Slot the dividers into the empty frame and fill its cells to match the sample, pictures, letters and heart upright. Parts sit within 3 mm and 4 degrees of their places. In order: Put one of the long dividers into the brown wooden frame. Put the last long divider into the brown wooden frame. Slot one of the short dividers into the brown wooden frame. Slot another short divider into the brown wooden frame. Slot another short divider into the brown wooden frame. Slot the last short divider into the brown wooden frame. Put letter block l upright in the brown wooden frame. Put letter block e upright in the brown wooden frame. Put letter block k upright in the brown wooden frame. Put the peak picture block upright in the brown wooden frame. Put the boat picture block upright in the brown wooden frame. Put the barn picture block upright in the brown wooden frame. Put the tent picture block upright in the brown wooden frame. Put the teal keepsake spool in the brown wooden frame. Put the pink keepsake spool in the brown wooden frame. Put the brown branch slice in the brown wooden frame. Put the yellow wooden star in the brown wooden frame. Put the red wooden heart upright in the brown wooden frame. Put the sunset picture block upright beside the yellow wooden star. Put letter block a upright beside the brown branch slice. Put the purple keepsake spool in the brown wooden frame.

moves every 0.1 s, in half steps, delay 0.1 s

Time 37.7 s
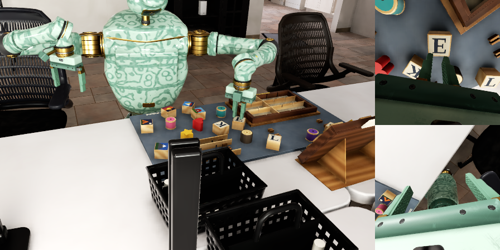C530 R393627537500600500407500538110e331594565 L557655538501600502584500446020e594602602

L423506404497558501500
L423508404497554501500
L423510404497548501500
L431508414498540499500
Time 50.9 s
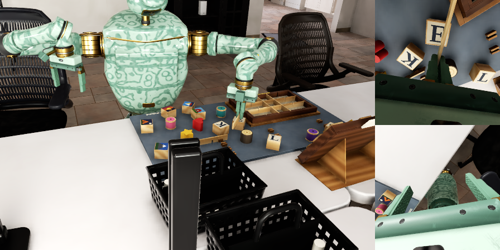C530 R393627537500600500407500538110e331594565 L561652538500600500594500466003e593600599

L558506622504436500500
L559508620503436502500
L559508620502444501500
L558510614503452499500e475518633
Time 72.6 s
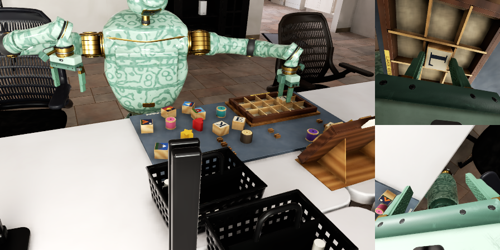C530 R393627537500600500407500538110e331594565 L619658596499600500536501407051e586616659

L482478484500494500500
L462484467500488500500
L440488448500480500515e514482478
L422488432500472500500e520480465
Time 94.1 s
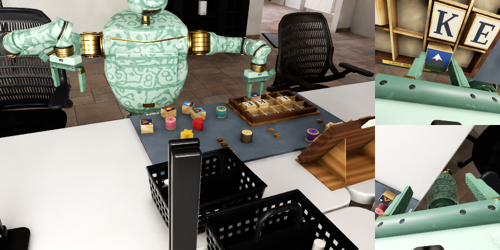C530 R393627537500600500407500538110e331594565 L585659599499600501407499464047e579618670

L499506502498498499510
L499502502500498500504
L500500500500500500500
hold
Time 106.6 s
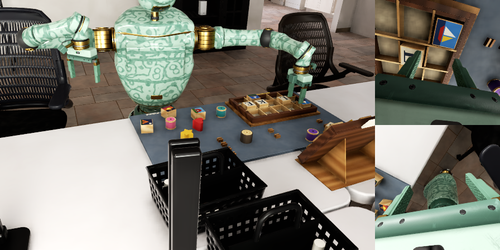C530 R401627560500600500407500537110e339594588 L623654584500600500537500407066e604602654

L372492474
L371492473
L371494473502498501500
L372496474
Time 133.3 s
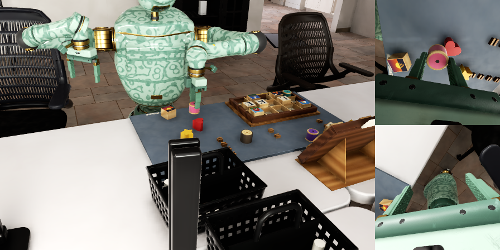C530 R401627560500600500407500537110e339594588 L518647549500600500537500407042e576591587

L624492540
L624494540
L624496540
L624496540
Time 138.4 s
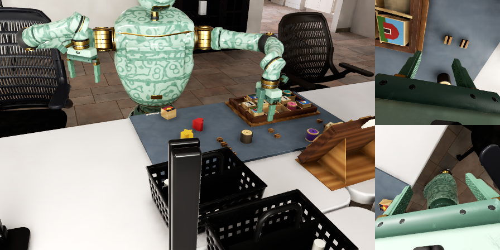C530 R401627560500600500407500537110e339594588 L583653537500600501537501407064e594598607

L426512423
L446508443
L466504464
L486502484
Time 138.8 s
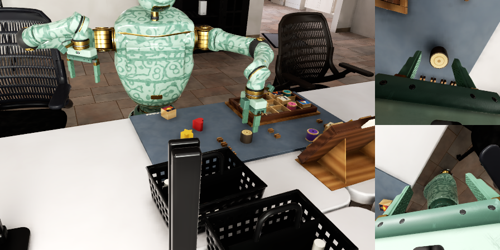C530 R401627560500600500407500537110e339594588 L566655520501600501537501407064e580599589

hold
hold
hold
L501510503
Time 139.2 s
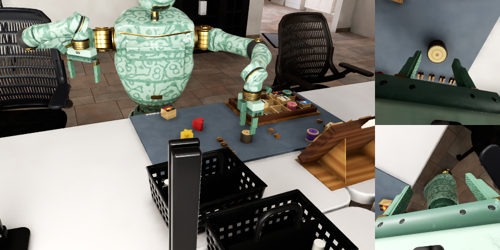C530 R401627560500600500407500537110e339594588 L565656518501600501537500407064e579600589

L502520504
L502526504
L501526503
L501518503
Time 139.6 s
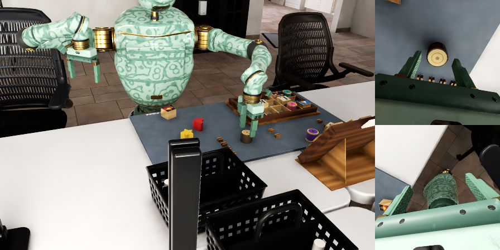C530 R401627560500600500407500537110e339594588 L566659519501600501537500407064e580602589

L500508500500500500460
L500502500500500500460
L499500502500500500460
L499500502500500500490
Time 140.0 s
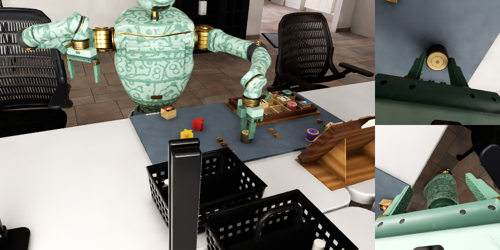C530 R401627560500600500407500537110e339594588 L566662519501600501537500407044e580603589

L501496503500500500490
L502478504500500500490
L505454510
L512434534
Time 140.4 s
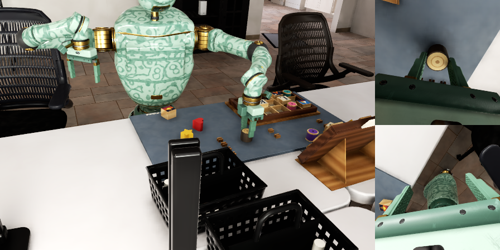C530 R401627560500600500407500537110e339594588 L566659519501600501537500407044e580602589

L521428560
L534446590500500500500e558466577
L542470609
L547484621
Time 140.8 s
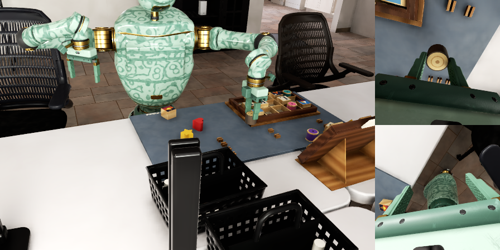C530 R401627560500600500407500537110e339594588 L571647533501600499537499407044e589595600

L548488627
L548492627
L548494627
L548500627
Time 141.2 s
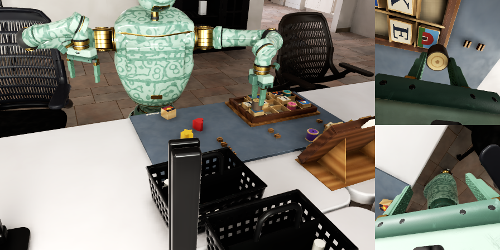C530 R401627560500600500407500537110e339594588 L582645559501600499537499407044e601596625

L548504627
L546506626
L547508624
L545510616e480534615
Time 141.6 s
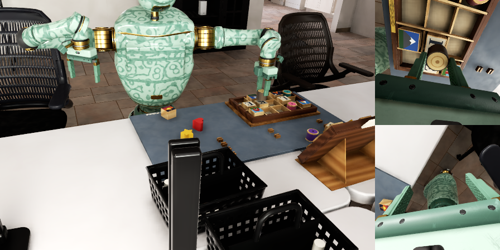C530 R401627560500600500407500537110e339594588 L592646585500600499536499407044e604602653

L539510603e472534598
L527510574e475526569
L517508548
L508504524
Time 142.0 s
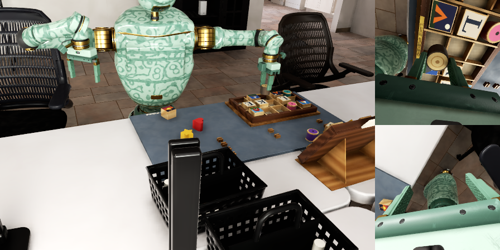C530 R401627560500600500407500537110e339594588 L599649604499600500536500407044e599608674

hold
L502500501
hold
L500502500
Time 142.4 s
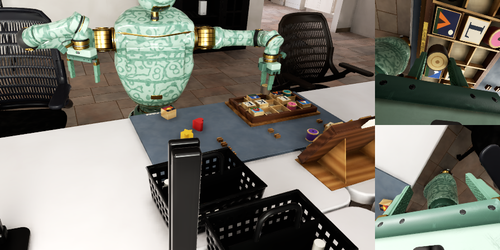C530 R401627560500600500407500537110e339594588 L599649606499600500536500407044e598609676

L501512498
L503524499
L503536499
L501542498500500500500
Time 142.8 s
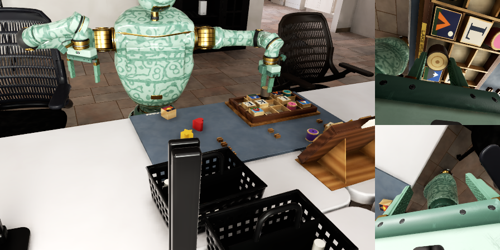C530 R401627560500600500407500537110e339594588 L600653605499600500536501407044e598609676

L501536498e500512500
L500526500
L499514502
L499506502500500500510
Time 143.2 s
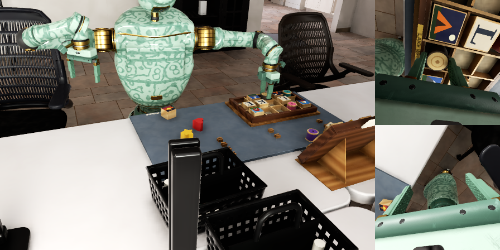C530 R401627560500600500407500537110e339594588 L600660605500600501536501407044e597611677

L499502502500500500505
L500500500
hold
hold
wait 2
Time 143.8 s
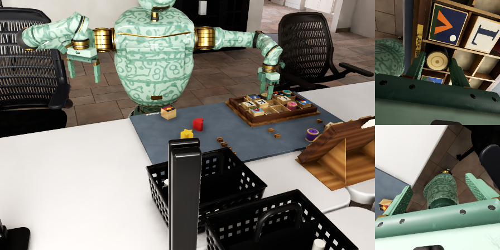C530 R401627560500600500407500537110e339594588 L600661605500600501536501407049e597611677

L499482502
L498468499
L489470491
L478482479500498500519
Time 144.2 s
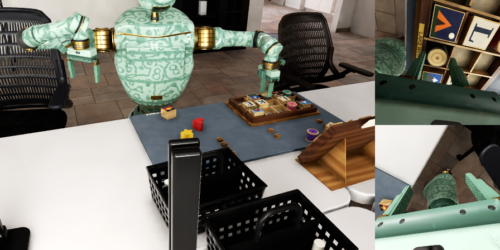C530 R401627560500600500407500537110e339594588 L600657605500600500536501407049e598610676

L456488458500496500500
L435490438500496500500
L419492423500494500500
L410492413499492502500
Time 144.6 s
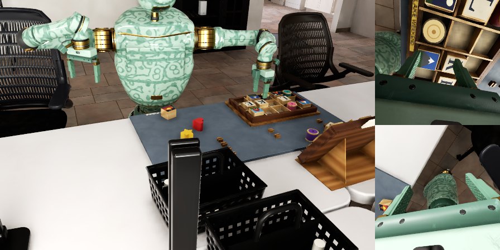C530 R401627560500600500407500537110e339594588 L589654594500600501539501408068e601606667

L405492410499490502500
L405492410499490502500e505464371
L405492410499488502500e490458369
L408492409499486502500
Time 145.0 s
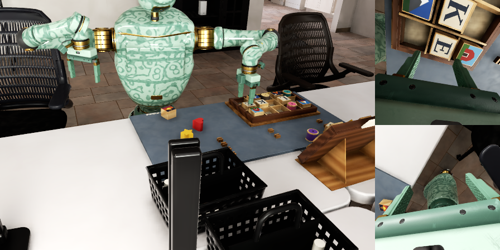C530 R401627560500600500407500537110e339594588 L569653575501600501546501411068e604600641

L406498408499484502500
L406500408499484502500
L406500408497484501500
L406500408497484501500
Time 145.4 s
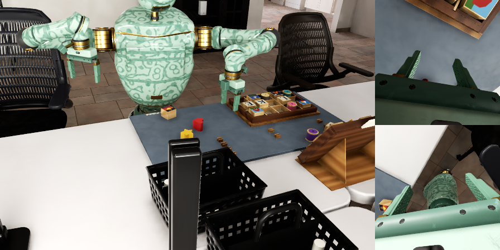C530 R401627560500600500407500537110e339594588 L550652556501600502556501417068e597593614

L406504408497486501500
L406506408497488501500
L408508407497490501500
L408508409497490501500
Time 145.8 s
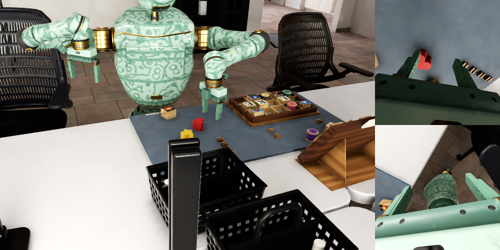C530 R401627560500600500407500537110e339594588 L530653537501600502563500423068e580591591

L416508416497492501500
L426506425497494501500
L450504445
L469502466497498501500
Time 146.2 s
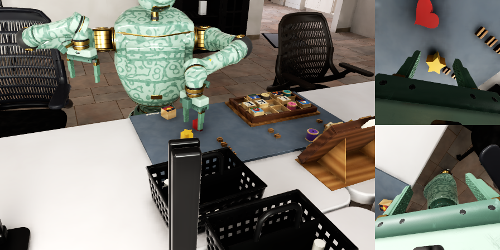C530 R401627560500600500407500537110e339594588 L512655520501600502567501426068e559593576

L487500483
hold
hold
hold
